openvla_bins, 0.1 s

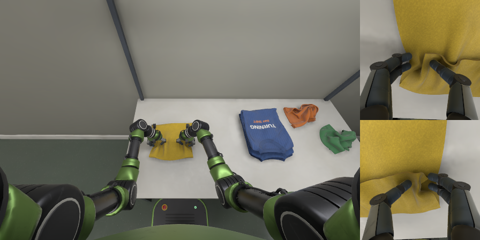R 39 159 988, 0 54 84, 100 2 -1, 32, tips 0 -26 144, 12 24 145, -12 24 145. L -153 159 988, 1 54 84, 100 -2 1, 36, tips 0 28 144, 12 -24 146, -12 -25 146. Base. Head 0 57. Camera 1740, 0 -54 -84

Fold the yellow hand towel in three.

129 128 128 128 128 128 0 128 128 129 128 128 128 128 127 128 127 128 128 128 128 128 0 128 127 128 128 130 128 128 130 128 128 128 128 128 128
